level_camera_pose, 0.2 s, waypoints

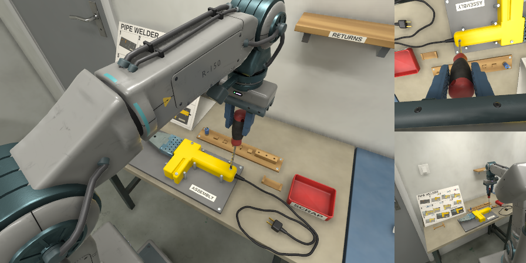R 81 347 330, 0 100 0, -82 0 58, 32. Camera 567, -2 74 67, 100 3 0
R520587332500600500418500558032

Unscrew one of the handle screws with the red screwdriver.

R519588332500600500400500507023
